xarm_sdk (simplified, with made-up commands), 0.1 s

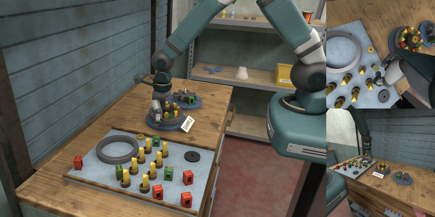R 515 93 89, -20 57 -80, 27 -75 -60, 8, tips 18 33 110, 17 69 108, 6 44 74. Base. Camera 270 846 571, 25 -85 -46, -95 -30 3
arm.set_servo_cartesian([514.8, 93.0, 89.2, -143.0, -0.1, 19.3])
arm.set_gripper_position(72)
arm.move_thumb(17.7, 33.1, 110.2)
arm.move_index(17.1, 68.8, 107.7)
arm.move_middle(6.2, 43.5, 74.4)
base.move(0.0, 0.0, 0.0)

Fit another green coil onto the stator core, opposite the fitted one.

arm.set_servo_cartesian([514.7, 92.9, 89.1, -143.0, -0.1, 19.4])
arm.set_gripper_position(111)
arm.move_thumb(16.1, 28.3, 120.6)
arm.move_index(16.3, 69.2, 107.9)
arm.move_middle(6.2, 43.6, 74.6)
base.move(0.1, 0.0, 0.0)
